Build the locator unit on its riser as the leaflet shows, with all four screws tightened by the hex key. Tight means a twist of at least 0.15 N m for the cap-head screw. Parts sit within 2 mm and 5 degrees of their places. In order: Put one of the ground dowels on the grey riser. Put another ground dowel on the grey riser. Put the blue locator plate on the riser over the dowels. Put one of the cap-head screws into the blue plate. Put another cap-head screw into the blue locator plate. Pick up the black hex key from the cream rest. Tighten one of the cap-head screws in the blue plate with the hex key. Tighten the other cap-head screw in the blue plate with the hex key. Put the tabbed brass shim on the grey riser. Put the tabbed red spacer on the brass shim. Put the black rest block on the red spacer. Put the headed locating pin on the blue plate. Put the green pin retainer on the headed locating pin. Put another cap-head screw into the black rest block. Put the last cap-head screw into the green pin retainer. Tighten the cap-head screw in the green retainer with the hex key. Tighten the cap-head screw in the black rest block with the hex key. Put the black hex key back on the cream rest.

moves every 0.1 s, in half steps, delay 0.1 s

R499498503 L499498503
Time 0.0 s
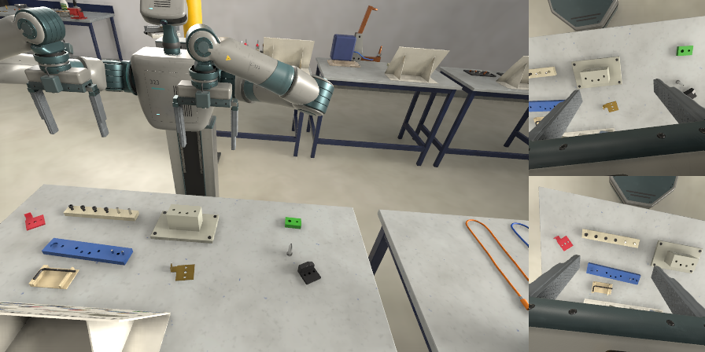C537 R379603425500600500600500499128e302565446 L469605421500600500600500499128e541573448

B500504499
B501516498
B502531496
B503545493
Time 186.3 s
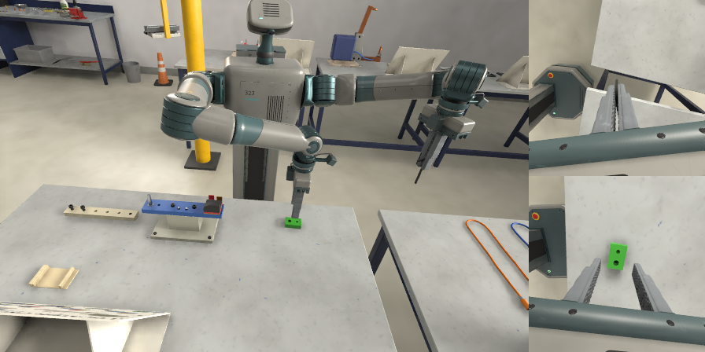C537 R538667424499600500492500400056e457577408 L629616424500600500534500406005e666573496

hold
hold
hold
R499520503
R499540503
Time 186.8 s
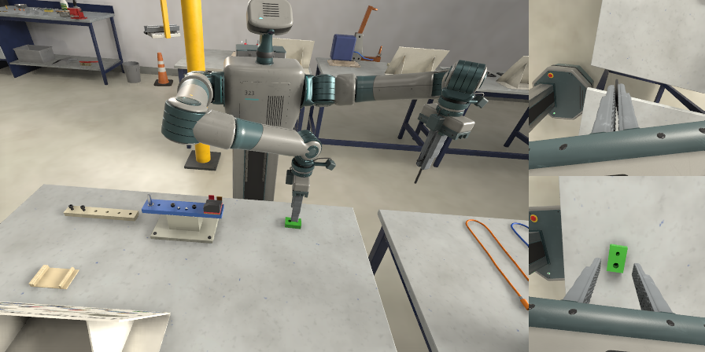C537 R538669424500600500491500400056e457579408 L629616424500600500534500406005e666573496

R499556503500502500500
R498556501
R498546501
R499536503
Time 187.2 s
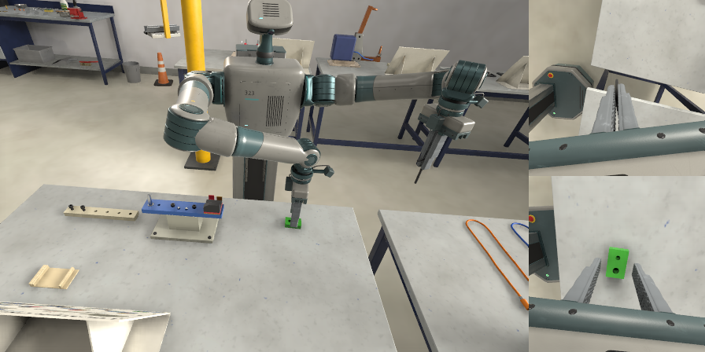C537 R538677424500600500490500400056e458584407 L629616424500600500534500406005e666573496

hold
R499508503
hold
R496500502
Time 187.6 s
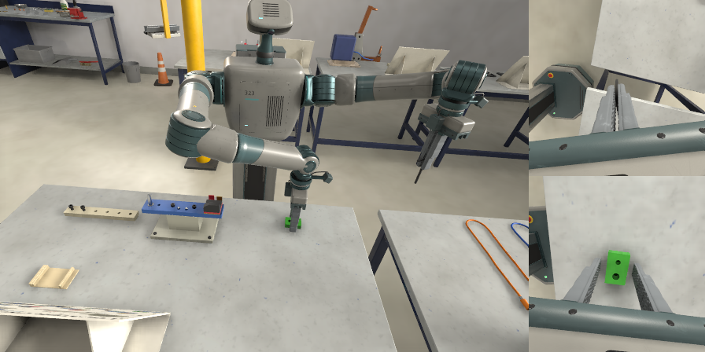C537 R538681424500600500490500400056e459587407 L629616424500600500534500406005e666573496

hold
hold
hold
R499498503500500500460
R499498503500500500460
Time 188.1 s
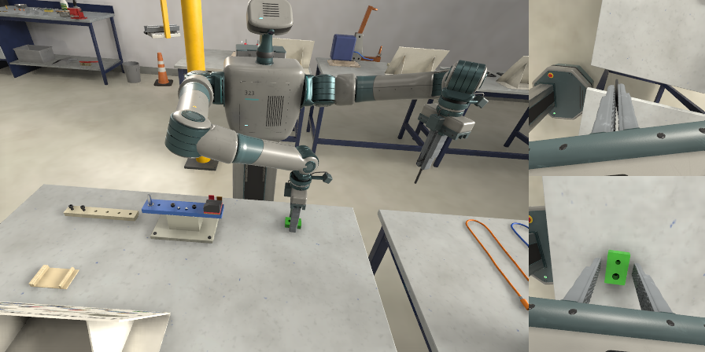C537 R538682424500600500490500400056e459588407 L629616424500600500534500406005e666573496

R499498503498500501460
R498498501500500500490
R498494501500500500490
R498474501500500500490
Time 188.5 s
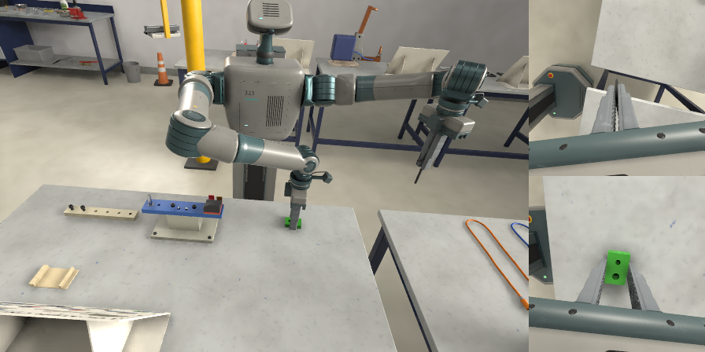C537 R538682424500600500490500400036e459587407 L629616424500600500534500406005e666573496

R494448501
R476418500e471442504
R452398499
R420398498500498500500
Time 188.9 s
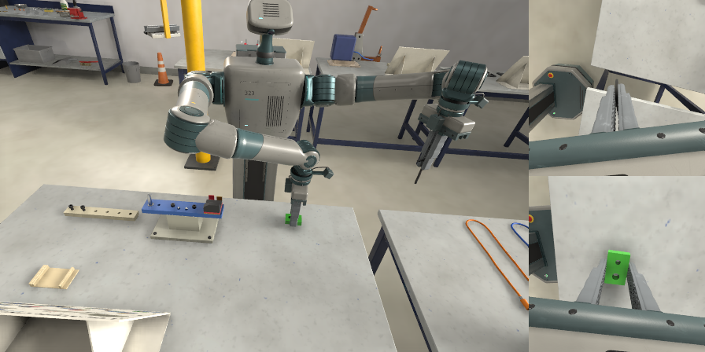C537 R537675424500600500490500400036e457583407 L629616424500600500534500406005e666573496

R396408497
R376426495
R369438494500498500500
R362446495e358468529
